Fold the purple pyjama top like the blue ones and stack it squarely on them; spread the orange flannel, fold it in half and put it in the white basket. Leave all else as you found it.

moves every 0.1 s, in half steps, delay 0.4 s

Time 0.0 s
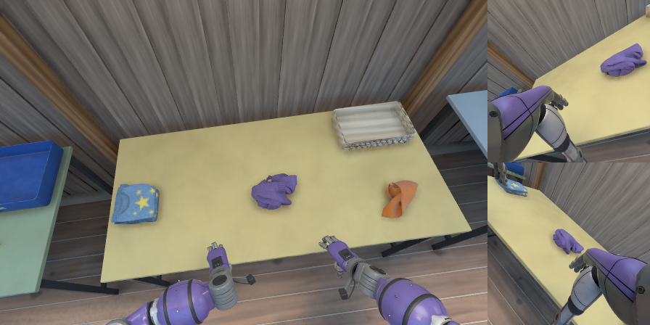C560 R562746288500600500463500593096t515488623i521606624m504606625r487607622e595646219 L467743286500600500537500407096t515512623i521394624m504394625r487393622e407700234

hold
B501499499
B504495497
B509491495
B514486492
B518481489
B521477487
B524474485
B527471482
B530468481
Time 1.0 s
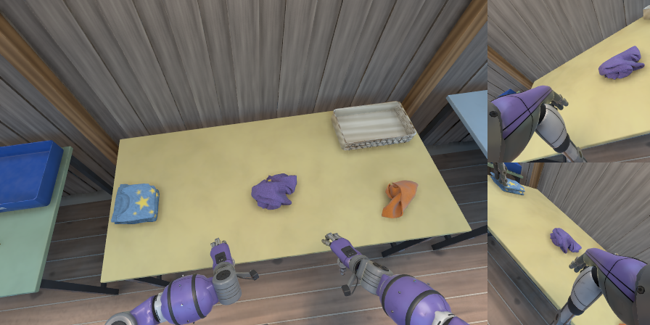C560 R567746293500600500465500594096t515488623i521606624m504606625r487607622e600646224 L472742292500600500535500406096t515512623i521394624m504394625r487393622e411700243

B532465480
B534463478
B535462477
B535462478
B535461478
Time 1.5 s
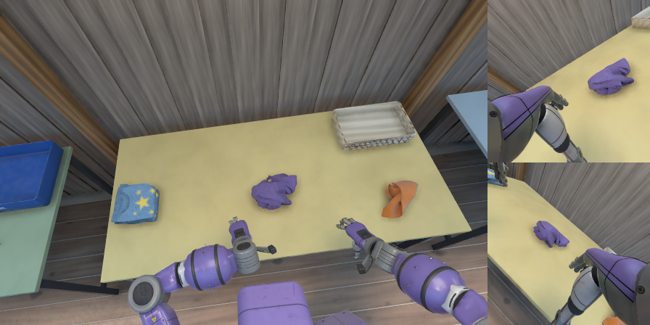C560 R582746306500600500470500595096t515488623i521606624m504606625r487607622e610646234 L487743311500600500530500405096t515512623i521394624m504394625r487393622e423700263

B535462478
B534463478
B532465479
B529468481
B527471483
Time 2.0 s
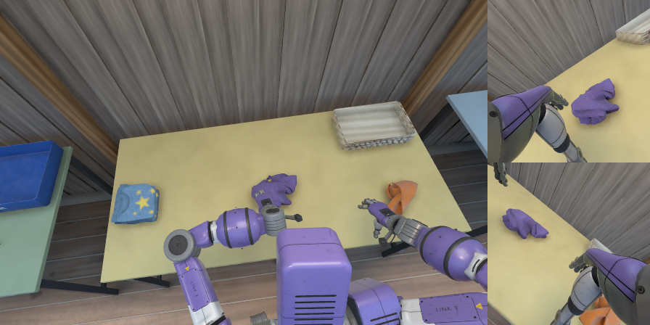C560 R606746324500600500478500598096t515488623i521606624m504606625r487607622e627646250 L511743337500600500522500402096t515512623i521394624m504394625r487393622e443700295

B524475485
B521478487
B517481489
B513486492
B509491494
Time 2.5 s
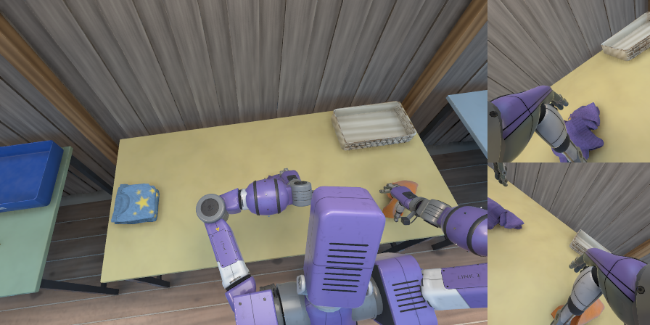C560 R630746339500600500486500599096t515488623i521606624m504606625r487607622e647646264 L537743360500600500514500401096t515512623i521394624m504394625r487393622e467700325

B505495497
hold
hold
L494498497
L461494491499494504500
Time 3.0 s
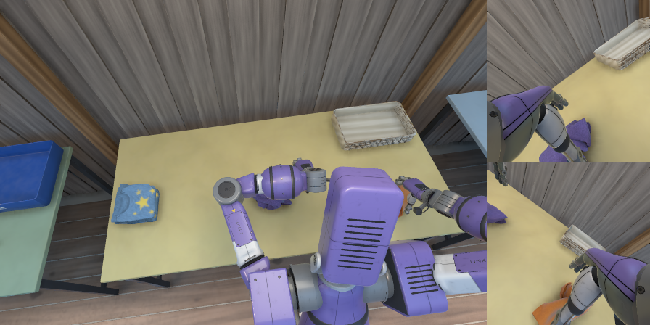C560 R640746345500600500489500599096t515488623i521606624m504606625r487607622e653646269 L548743368500600500511500401096t515512623i521394624m504394625r487393622e475700334

L425488483497488508500
L406486477497486511500
L404486476497486511500e438462462
L406484477497484511500e441462459
L407484478494484511500e444460454
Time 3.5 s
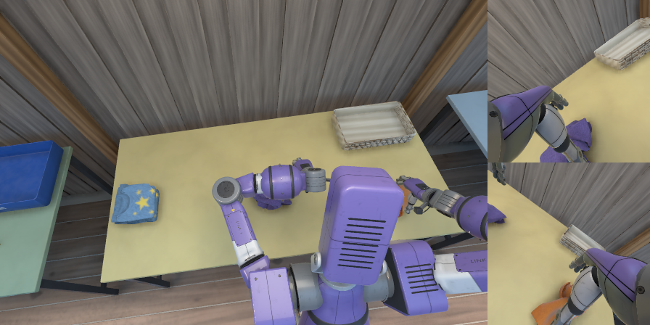C560 R640746345500600500489500599096t515488623i521606624m504606625r487607622e653646269 L545742367499600500512500401096t515512623i521394624m504394625r487393622e473699333

L407486478494486511500e443464449
L407484478497486511500e447476448
L406484477497486511500
L406486477494486511500
L404486478496484513500
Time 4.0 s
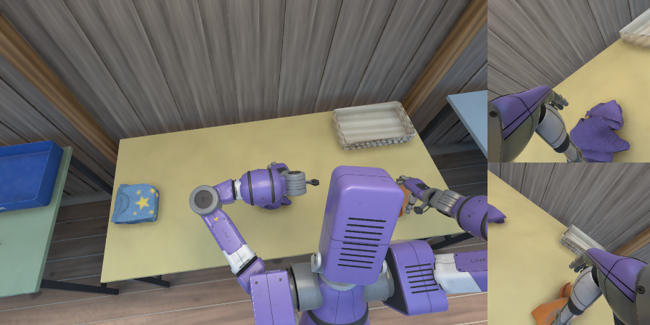C560 R640746345500600500489500599096t515488623i521606624m504606625r487607622e653646269 L519738361489599496526499403096t515512623i521394624m504394625r487393622e456691323

L407486478497484511500
L404484478497486511500
L406484477496486513500
L406486477496486513500
L404486478497486511500
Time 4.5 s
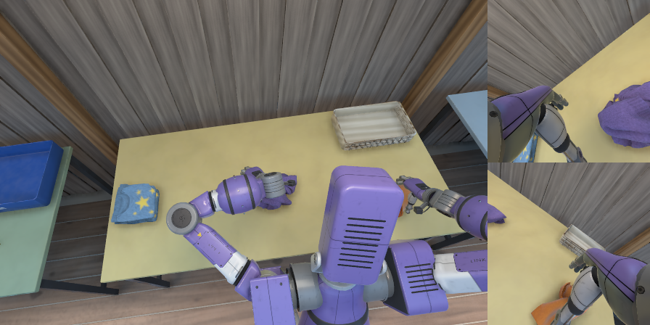C560 R640746345500600500489500599096t515488623i521606624m504606625r487607622e653646269 L491734355480597490540499408096t515512623i521394624m504394625r487393622e440689305

L407486478497486511500e474506439
L407486478497484511500e480508444
L407486478497484511500e483508445
L407486478497486511500e485512447
L407486478497486511500
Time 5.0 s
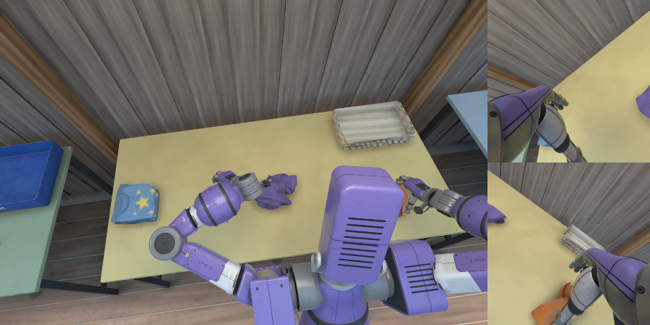C560 R640746345500600500489500599096t515488623i521606624m504606625r487607622e653646269 L467730349473595485551501414096t515512623i521394624m504394625r487393622e432691291

L404486478497486511500
L407486478497486511500
L407486478496486513500
L407486478496486513500
L414488480497486511500
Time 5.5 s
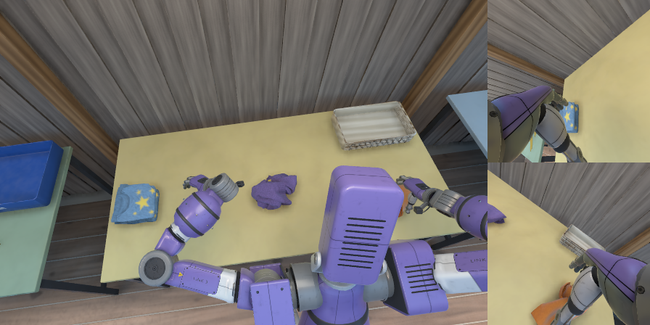C560 R640746345500600500489500599096t515488623i521606624m504606625r487607622e653646269 L441726343466591478562504422096t515512623i521394624m504394625r487393622e427694276

L448492486
L482496495
hold
L501500501
hold
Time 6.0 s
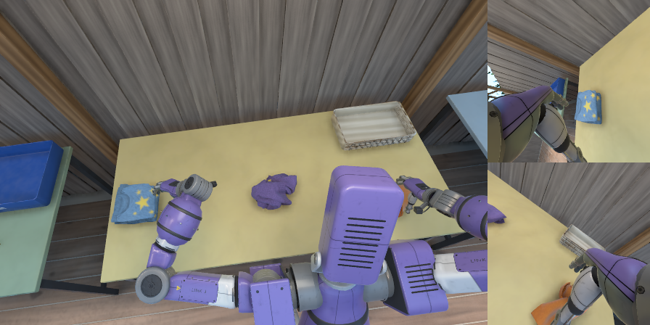C560 R640746345500600500489500599096t515488623i521606624m504606625r487607622e653646269 L416722337461587470571508430096t515512623i521394624m504394625r487393622e425698266

hold
R467504509504488504500t500505501i500495501m500494500r500495500
R436508517508474509500t500511501i500489501m500489500r500489500
R425510520510470510500t500511501i500488501m500488500r500488500
R422512520510470510500t500513500i500488500m500488500r500488500
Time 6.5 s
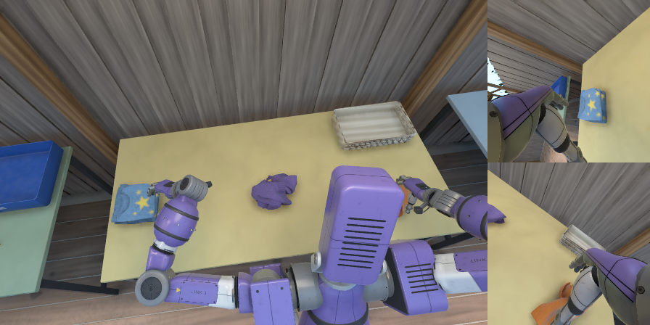C560 R640746345500600500489500599096t515488623i521606624m504606625r487607622e653646269 L414722337460586469572509431096t515512623i521394624m504394625r487393622e425698265

R420510521511470512500t500512500i500489500m500488500r500488500
R422510523511470512500t500512500i500489500m500488500r500488500
R426512521511470512500t500502500i500499500m500499500r500494500
R423512521510470513500t500511500i500496500m500498500r500495500
R423510521510470513500t500501500i500498500m500498500r500498500
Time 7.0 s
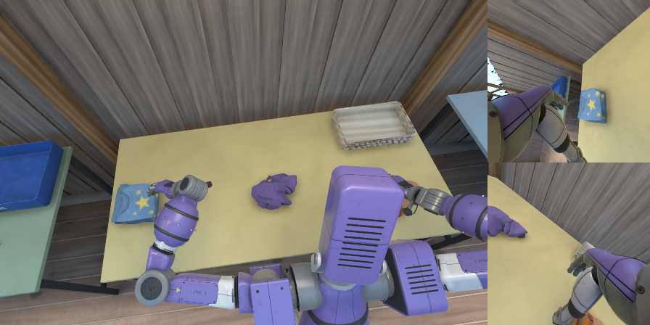C560 R620748351490599507464490593069t515505624i521588626m504590625r488590622e664659273 L414722337460586469572509431096t515512623i521394624m504394625r487393622e425698265

R423510521511472512500t500504500i500496500m500495500r500497500
R425510523511470512500i500497500m500495500r500498500
R425510523511470512500t500510499i500495500m500498500
R423512524511470512500t500501500i500498500m500498500
R425510523511470512500t500507499i500495499m500497499
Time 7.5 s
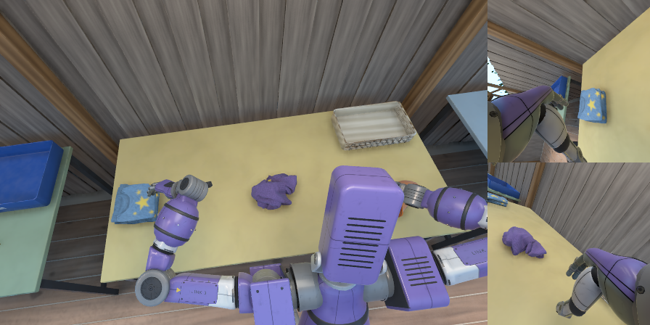C560 R599751357477597512442477578054t515513624i521582626m504583625r488581622e671674287 L414722337460586469572509431096t515512623i521394624m504394625r487393622e425698265

R422510523511470512500t500496500i500501500m500499500
R420512521511470512500
R422512523510470513500
R422510523510468513500
R422510523511470512500
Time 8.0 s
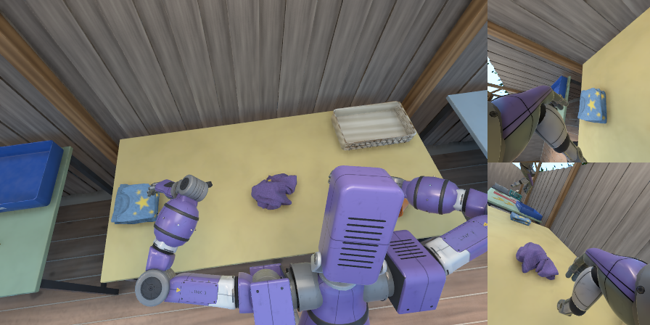C560 R580753363466593513427465559044t515519624i521577625m504579625r488580622e668680303 L414722337460586469572509431096t515512623i521394624m504394625r487393622e425698265

R420512521511470512500
R422512523510470513500
R423512524508470511500
R422512523510470510500e425526555
R426510521510472510500e435538545
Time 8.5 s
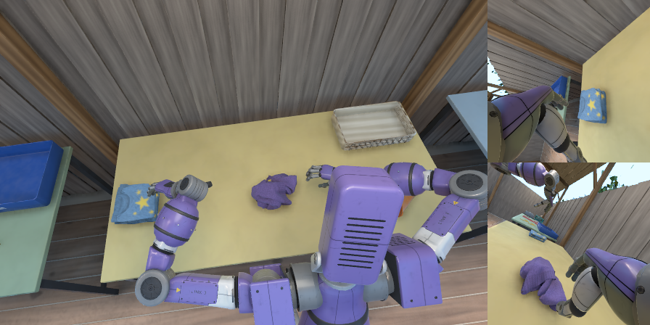C560 R559756369453588510418453533049t515515624i521579626m504579625r488580622e654683324 L414722337460586469572509431096t515512623i521394624m504394625r487393622e425698265

R456506512507484507500
hold
hold
hold
hold
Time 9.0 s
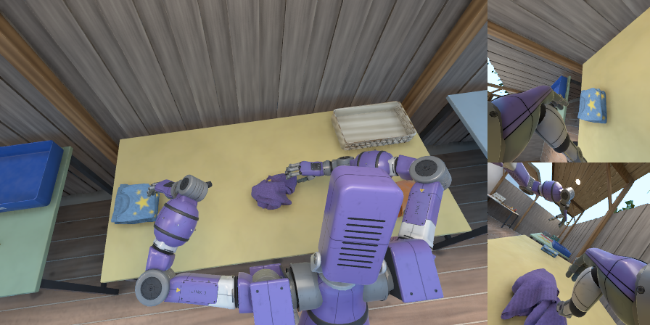C560 R538759375443582503418443506049t515515624i521579626m504579625r488580622e634688340 L414722337460586469572509431096t515512623i521394624m504394625r487393622e425698266

hold
R491516503e496520507
R481532507e490538510
R477538508e486540511
R477536508e489542508
R479536507e494556506
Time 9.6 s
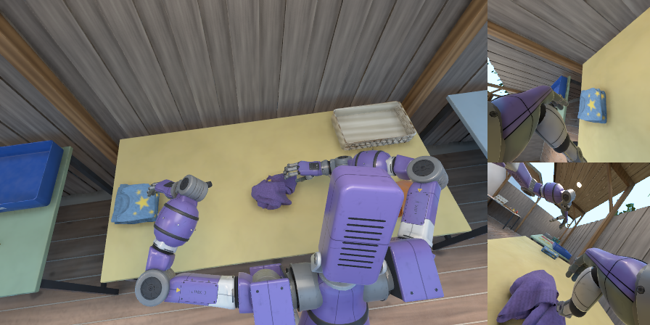C560 R538759375443582504418442505049t515515624i521579626m504579625r488580622e633689341 L414722337460586469572509431096t515512623i521394624m504394625r487393622e425698265

R480536505e499560501
R484522504e497540500
R487512501e499524499
R490506498e501518499
R493506498e501516499
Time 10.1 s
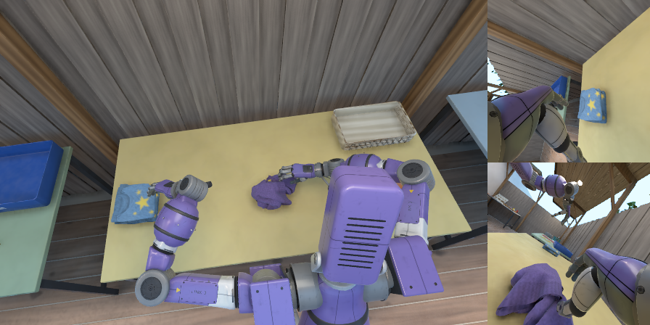C560 R532768377443582503418443505049t515515624i521579626m504579625r488580622e630701344 L414722337460586469572509431096t515512623i521394624m504394625r487393622e425698265

R492502500e503514497
R490500498e499514499
R489502497e499514499
R489502497e499514499
R489502497e499516499
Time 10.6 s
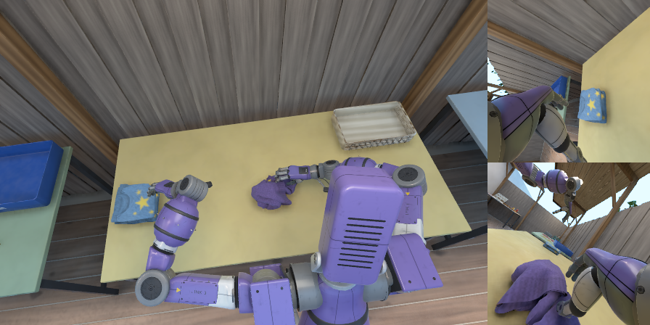C560 R529772377443582504418443505049t515515624i521579626m504579625r488580622e629709344 L414722337460586469572509431096t515512623i521394624m504394625r487393622e425698265

R490502496e499518499
R494502497e501512499
hold
hold
hold
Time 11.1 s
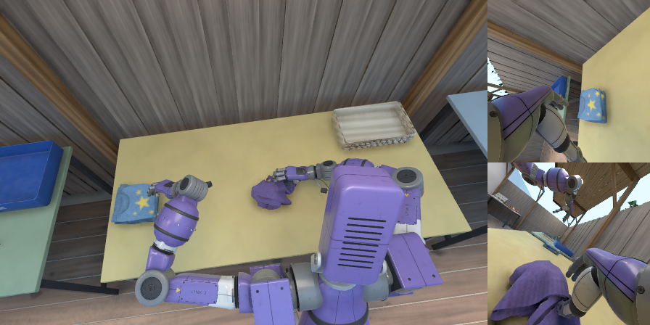C560 R526772376443582504418443505049t515515624i521579626m504579625r488580622e629712343 L414722337460586469572509431096t515512623i521394624m504394625r487393622e425698265

Rt500503500i500497500m500497500r500497500
Rt500505500i500495500m500495500r500495500
Ri500494500m500495500r500495500
Rt500504500i500494500m500495500r500495500
Rt500504500i500494500m500495500r500495500
Ri500494500m500495500r500495500
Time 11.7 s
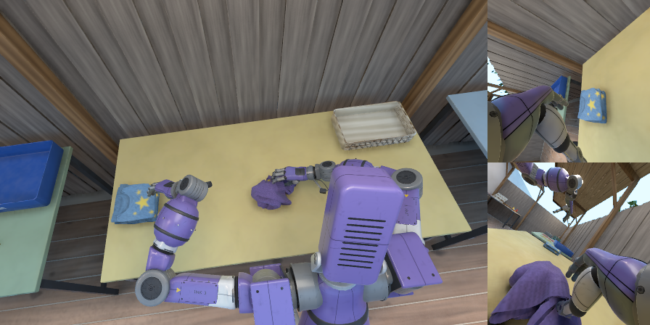C560 R525773376443582504418442505045t515516624i521577626m504577625r488578622e629714343 L414722337460586469572509431096t515512623i521394624m504394625r487393622e425698265

Rt500504500i500494500m500495500r500495500
Rt500504500i500494500m500495500r500495500
Rt500504500i500494500m500495500r500495500
Rt500504500i500494500m500495500r500495500
Rt500504500i500494500m500495500r500495500
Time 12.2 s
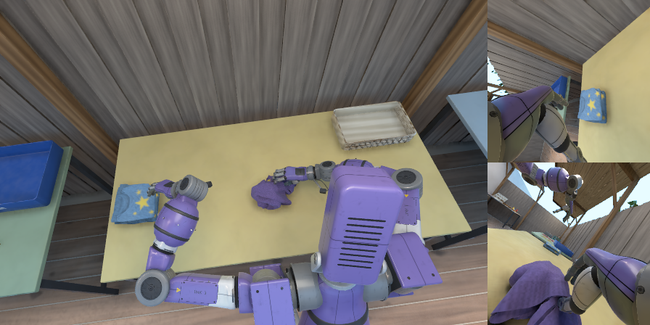C560 R525773376443582504418442505033t515521624i521568626m504570625r488571622e629714343 L414722337460586469572509431096t515512623i521394624m504394625r487393622e425698266

Rt500504500i500494500m500495500r500495500
Rt500504500i500494500m500495500r500495500
Rt500505500i500493500m500495500r500495500
Rt500505500i500493499m500495500r500495500
Rt500505500i500493499m500495500r500494500
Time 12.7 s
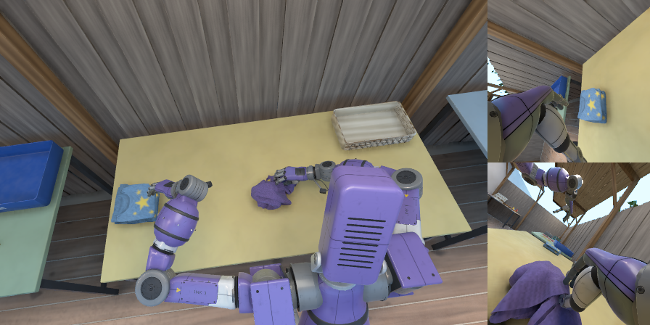C560 R525773376443582504418442505019t515527624i521559626m504562625r488563622e629714343 L414722337460586469572509431096t515512623i521394624m504394625r487393622e425698266

Rt500505500i500494498m500494500r500494500
Rt500505500m500494500r500494500
Rt500506500m500494500r500494500
Rt500507499m500495499r500495500
Rt500508499
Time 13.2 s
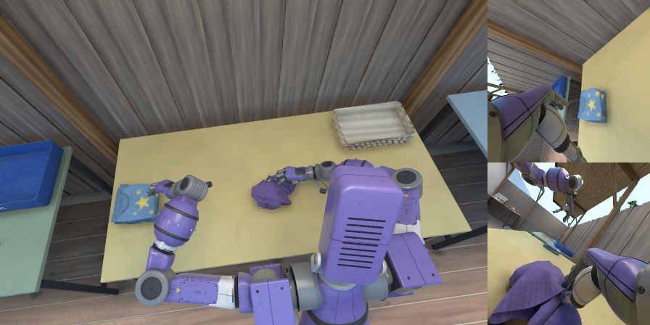C560 R525773376443582504418442505005t515533625i521551626m504555626r488555622e629714343 L414722337460586469572509431096t515512623i521394624m504394625r487393622e425698265

Rt501509497
Rt502522492i499490496m501494497
Rt504533485i498482492m501490495
Rt504536482i497480490m501489493
hold
Rm501489494
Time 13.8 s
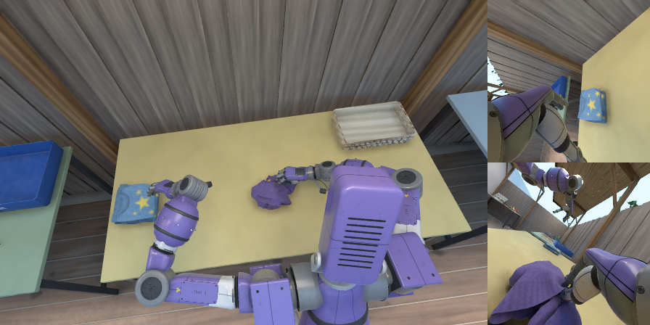C560 R525773376443582504418442505000t515537625i522550625m504549626r488547622e629714343 L414722337460586469572509431096t515512623i521394624m504394625r487393622e425698265

hold
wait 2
R501484499
R500468497500502500500
R501462496
R503462497500502500500
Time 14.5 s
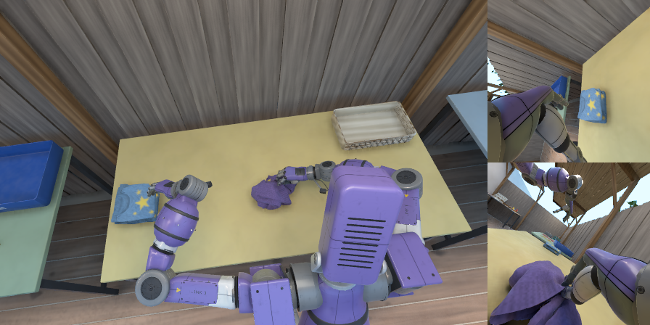C560 R525773376443582504418442505000t514538624i522550625m502548626r488547622e629714343 L414722337460586469572509431096t515512623i521394624m504394625r487393622e425698265

R501462499500502500500
R500462497500502500500
R501462496500502500500
R503460497500504500500
R509452497
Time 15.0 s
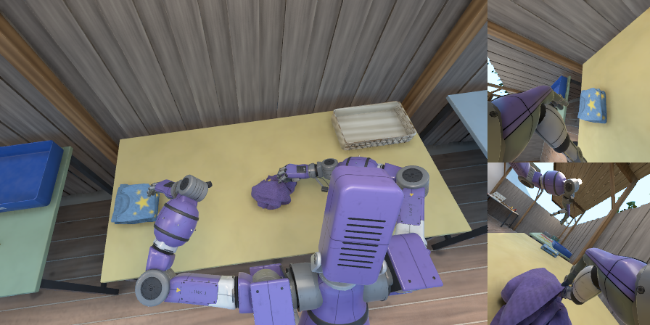C560 R526764375443582505418443506000t514538624i522550625m502548626r488547622e631709343 L414722337460586469572509431096t515512623i521394624m504394625r487393622e425698265

R514444497499504501500
R517440497500506503500
R517440497500506503500
R517440497500506500500
R517440497500506500500
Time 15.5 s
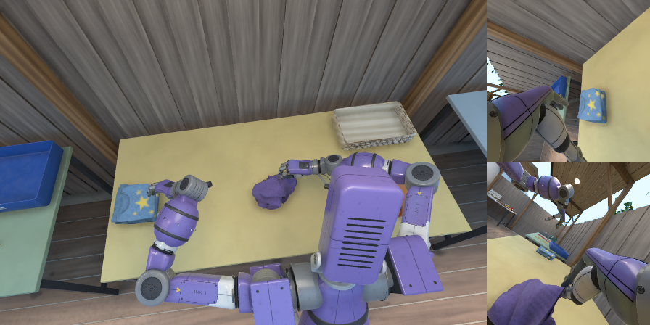C560 R527753375443582506419442508000t514538624i522550625m502548626r488547622e634700342 L414722337460586469572509431096t515512623i521394624m504394625r487393622e425698266

R517438497500506503500
R517440497500504503500
R517438497500504503500
R516440499500506500500
R517440497500506500500
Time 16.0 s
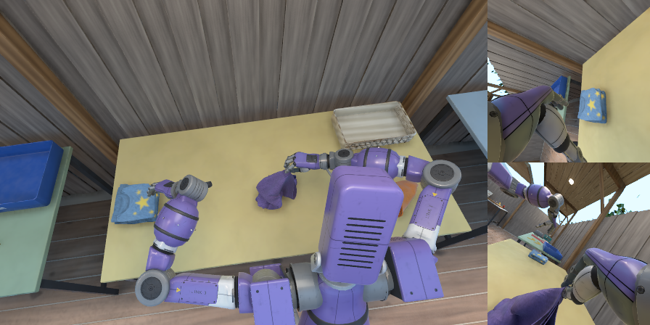C560 R531736374442581510420441513000t514538624i522550625m502548626r488547622e640689337 L414722337460586469572509431096t515512623i521394624m504394625r487393622e425698266

R518440499501506501500
R517440497500506503500
R517440497499506501500
R517440497500506500500
R514442497501504501500
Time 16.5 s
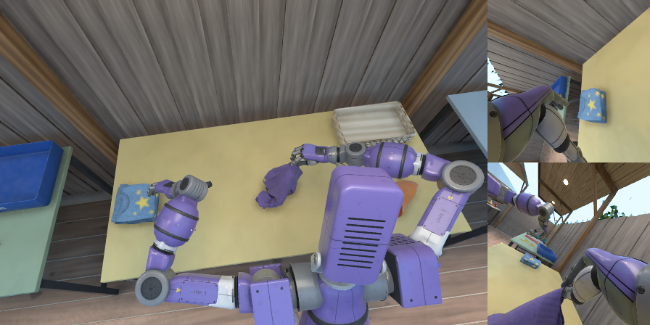C560 R536720374441580513422440517000t514538624i522550625m502548626r488547622e644677330 L414722337460586469572509431096t515512623i521394624m504394625r487393622e425698266

R509466497
R504486501
hold
hold
hold
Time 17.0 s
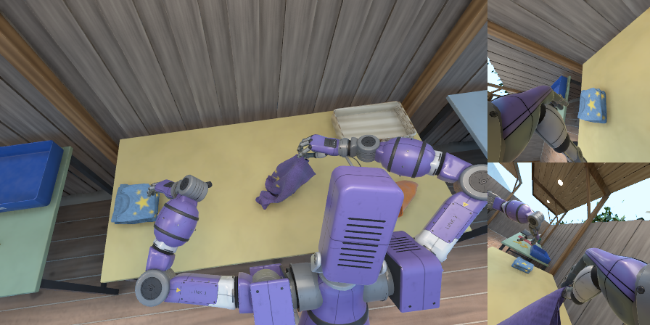C560 R540704373441579516424438521000t514538624i522550625m502548626r488547622e647666322 L414722337460586469572509431096t515512623i521394624m504394625r487393622e425698265

hold
R500500500500502500500
hold
hold
hold
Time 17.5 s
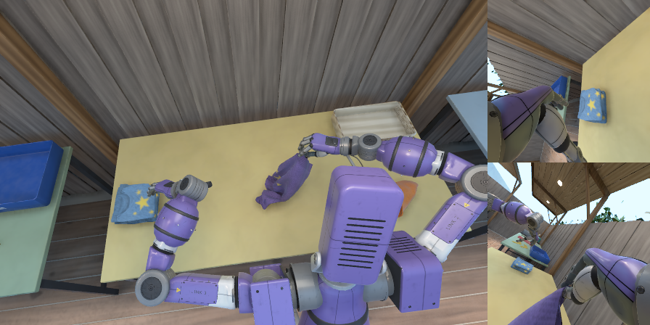C560 R541704373441579516424438521000t514538624i522550625m502548626r488547622e647665321 L414722337460586469572509431096t515512623i521394624m504394625r487393622e425698265

hold
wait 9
R500496500
R501476501500506503500
R503454503501512507500
R503442503503514509500
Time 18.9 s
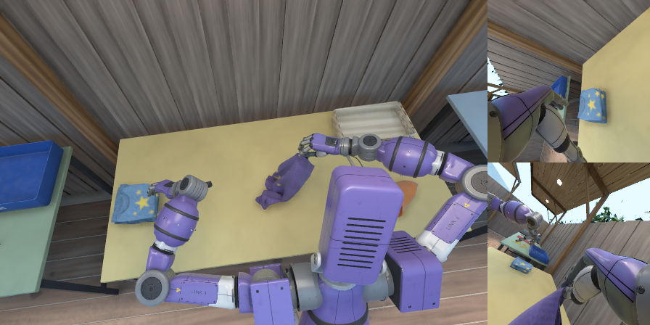C560 R541704373441579517424438521000t514538624i522550625m502548626r488547622e647665321 L414722337460586469572509431096t515512623i521394624m504394625r487393622e425698265

R503442503504516507500
R503442503504516507500
R503444503503514509500
R503444506503514509500
R503442506504516507500
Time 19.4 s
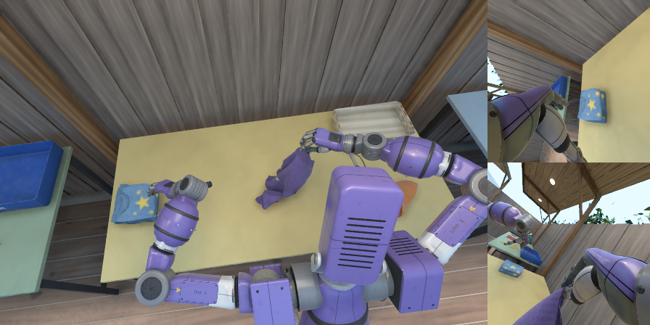C560 R541694374439576523429435527000t514538624i522550625m502548626r488547622e648663318 L414722337460586469572509431096t515512623i521394624m504394625r487393622e425698266

R507444507506520506500
R512442513506524506500
R515442516507524507500
R515442516507524507500
R515440516507524507500e488468470
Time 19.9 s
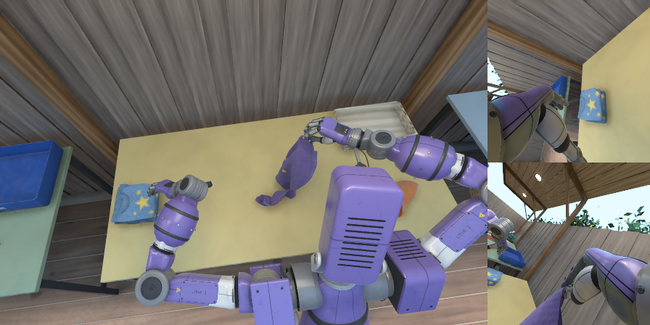C560 R542679376438571534438429534000t514538624i522550625m502548626r488547622e649658312 L414722337460586469572509431096t515512623i521394624m504394625r487393622e425698266

R514442514506524506500e484464469
R514440514507526504500
R515442516507526504500
R515440516507524507500
R512442516507524507500
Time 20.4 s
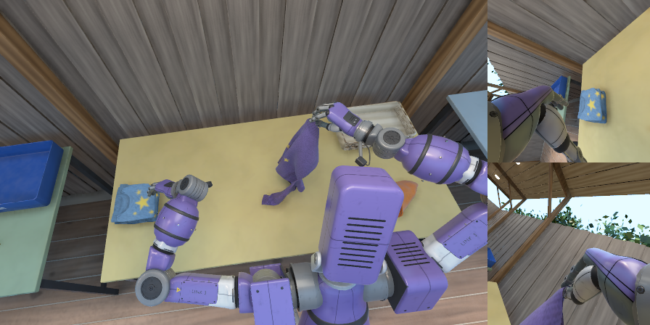C560 R546663381444564552451424542000t514538624i522550625m502548626r488547622e647651305 L414722337460586469572509431096t515512623i521394624m504394625r487393622e425698266

R512442516508526506500e483482491
R514440514507526504500e487492501
R515442516506524506500e489496508
R512446516506522506500e487498512
R507466510504516504500e491498511
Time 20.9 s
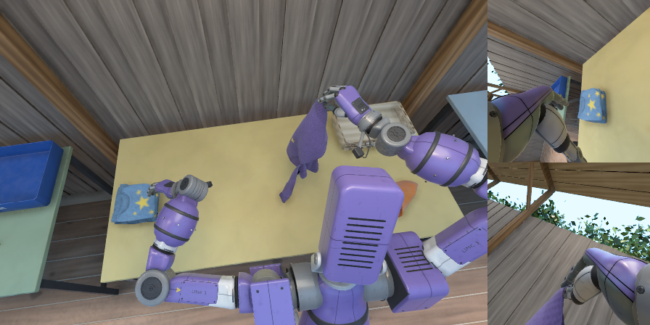C560 R550647386454558567466419547000t514538624i522550625m502548626r488547622e642643298 L414722337460586469572509431096t515512623i521394624m504394625r487393622e425698266

R503488503
hold
hold
hold
hold
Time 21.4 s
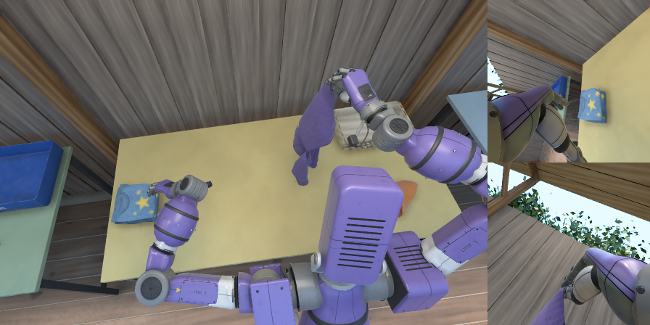C560 R554634389465553577478415549000t514538624i522550625m502548626r488547622e639641300 L414722337460586469572509431096t515512623i521394624m504394625r487393622e425698265

hold
hold
hold
hold
hold
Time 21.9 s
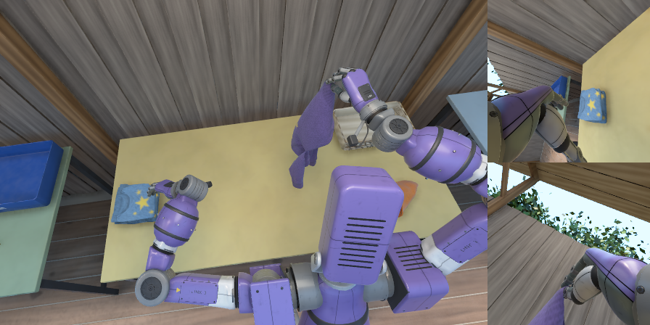C560 R554634389465553577478415549000t514538624i522550625m502548626r488547622e639641300 L414722337460586469572509431096t515512623i521394624m504394625r487393622e425698265

hold
L504504501503498497500
L510510504507496490500
L515514507512496486500
L521516510514494483500
